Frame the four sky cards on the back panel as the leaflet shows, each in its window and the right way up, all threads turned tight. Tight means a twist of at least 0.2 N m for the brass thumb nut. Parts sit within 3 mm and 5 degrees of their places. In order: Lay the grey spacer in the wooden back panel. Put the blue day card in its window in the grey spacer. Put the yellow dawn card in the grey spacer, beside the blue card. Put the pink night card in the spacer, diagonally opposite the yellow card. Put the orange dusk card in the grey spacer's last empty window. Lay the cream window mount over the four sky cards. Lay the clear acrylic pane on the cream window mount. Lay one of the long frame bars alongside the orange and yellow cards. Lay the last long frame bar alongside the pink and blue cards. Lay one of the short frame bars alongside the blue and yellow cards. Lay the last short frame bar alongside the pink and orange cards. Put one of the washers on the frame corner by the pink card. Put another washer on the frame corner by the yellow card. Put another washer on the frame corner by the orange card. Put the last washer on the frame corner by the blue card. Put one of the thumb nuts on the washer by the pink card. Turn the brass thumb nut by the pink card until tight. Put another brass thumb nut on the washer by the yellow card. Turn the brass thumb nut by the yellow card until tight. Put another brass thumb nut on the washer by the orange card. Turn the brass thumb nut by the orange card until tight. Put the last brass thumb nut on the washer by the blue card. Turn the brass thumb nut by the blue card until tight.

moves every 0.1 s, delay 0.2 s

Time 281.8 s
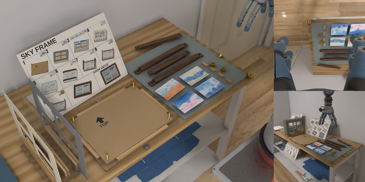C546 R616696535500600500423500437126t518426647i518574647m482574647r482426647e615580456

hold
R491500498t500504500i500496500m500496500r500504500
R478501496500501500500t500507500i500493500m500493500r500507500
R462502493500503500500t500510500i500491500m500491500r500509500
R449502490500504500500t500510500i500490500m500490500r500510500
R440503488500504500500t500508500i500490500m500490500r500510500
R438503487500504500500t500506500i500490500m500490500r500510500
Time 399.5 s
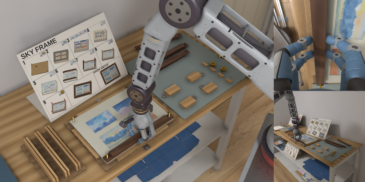C546 R505770452499600500436499577025t518480645i518521646m482521646r482479646e532618439

R501476510t500499501r500498501
R502478528
R503485543500500499500t500499501i500501501m500501501
R504491550t500499500
R503496546m500501500
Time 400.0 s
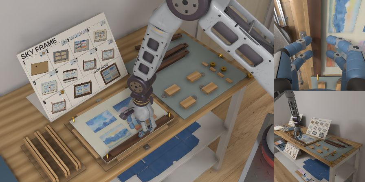C546 R505763455499600500436499577030t518477646i518523646m482523646r482477646e537612440

R502498535
R501498520
R500499509r500499500
R500500502
hold
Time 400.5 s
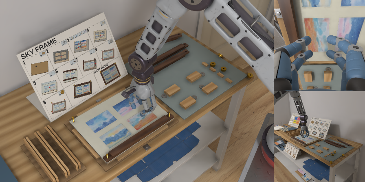C546 R507759477500600500436500577032t518476646i518524647m482524646r482476647e543613451

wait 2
R500499500
Re500498500
Re499498501
R501500499e499498501
Re499498501
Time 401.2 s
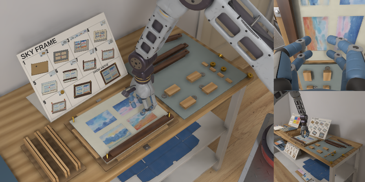C546 R507759478500600500436500577032t518476646i518524647m482524646r482475647e543613451

Re499499500
Re499500500
Re500499499
Re501501500
Re501502499
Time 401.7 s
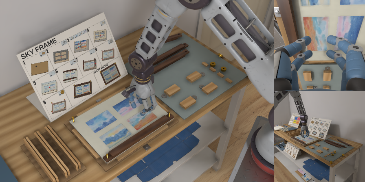C546 R507759478500600501436500577032t518476646i518524647m482524646r482475647e542612451

Re503501498
Re503502497
Re504503497
R499500500e504504496
Re505505496
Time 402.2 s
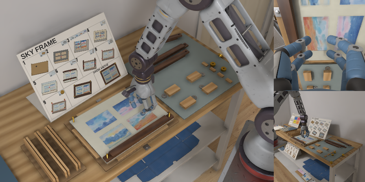C546 R507759478500600500436500577032t518476646i518524647m482524646r482475647e543613450

Re506505495
Re507506495
Re507506494
R500501500e507507494
Re507507495
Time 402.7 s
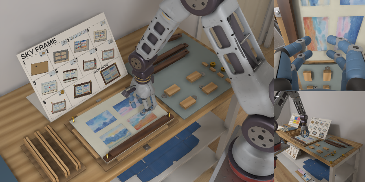C546 R507759478500600500436500577032t518476646i518524647m482524646r482475647e546615448

Re506506496
Re504504497
Re503504498
hold
hold
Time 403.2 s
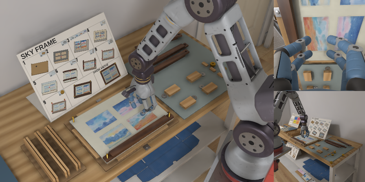C546 R507759478500600500436500577032t518476646i518524647m482524646r482475647e549618445

hold
R500501514
R501500529
R503499544
R503497554
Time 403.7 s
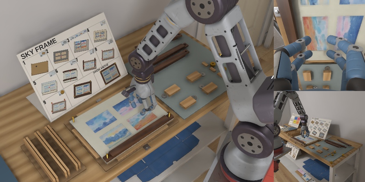C546 R507759478500600500436500577032t518476646i518524647m482524646r482475647e550619445

R504498560
R504498561500500500500
R504498562
R504498562
R504498562
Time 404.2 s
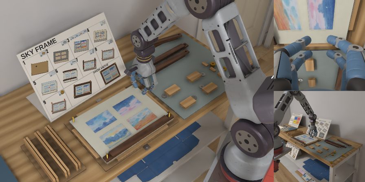C546 R508758505500600500436500577032t518476646i518524647m482524646r482475647e551626460

R504498561
R504498559
R504498555
R503498544
R502499529
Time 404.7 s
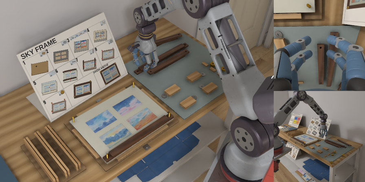C546 R511756541500600499436501577032t518476646i518524647m482524646r482475647e552638477

R501500514
R500500505
hold
hold
R507504506
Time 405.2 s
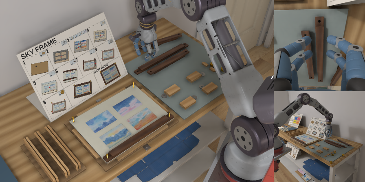C546 R512756555500600500436500577032t518476646i518524647m482524646r482475647e552645484

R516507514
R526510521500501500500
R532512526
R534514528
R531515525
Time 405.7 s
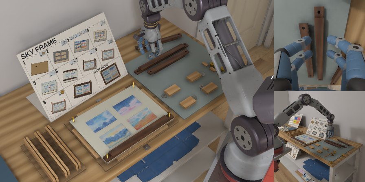C546 R518758560500600500436500577032t518476646i518524647m482524646r482475647e555647487

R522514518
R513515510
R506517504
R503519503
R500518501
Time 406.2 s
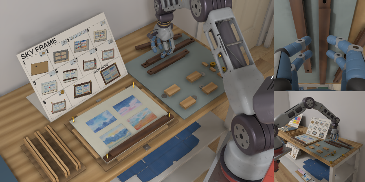C546 R532766571500600500437500577032t518476646i518524647m482524646r482475647e561655495

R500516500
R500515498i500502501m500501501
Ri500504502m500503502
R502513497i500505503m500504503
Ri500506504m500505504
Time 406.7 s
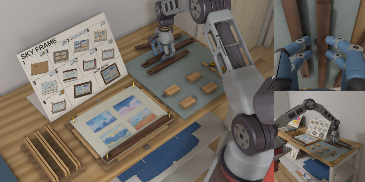C546 R532771573499600502437498577029t518476646i518521644m482521644r482475647e561658497

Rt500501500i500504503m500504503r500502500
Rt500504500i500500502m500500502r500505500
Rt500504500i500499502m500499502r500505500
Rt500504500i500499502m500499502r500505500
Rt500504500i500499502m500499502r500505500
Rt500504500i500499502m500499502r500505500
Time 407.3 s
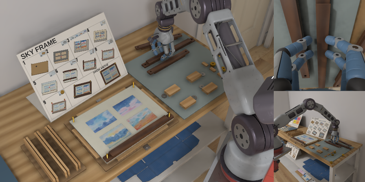C546 R532771573498600502437497577025t518479646i518520645m482520645r482479647e561657497

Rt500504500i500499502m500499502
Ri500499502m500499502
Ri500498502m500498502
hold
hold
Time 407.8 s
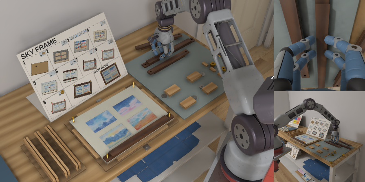C546 R532771573498600502437497577017t519485646i518518645m482519645r482485647e561657497

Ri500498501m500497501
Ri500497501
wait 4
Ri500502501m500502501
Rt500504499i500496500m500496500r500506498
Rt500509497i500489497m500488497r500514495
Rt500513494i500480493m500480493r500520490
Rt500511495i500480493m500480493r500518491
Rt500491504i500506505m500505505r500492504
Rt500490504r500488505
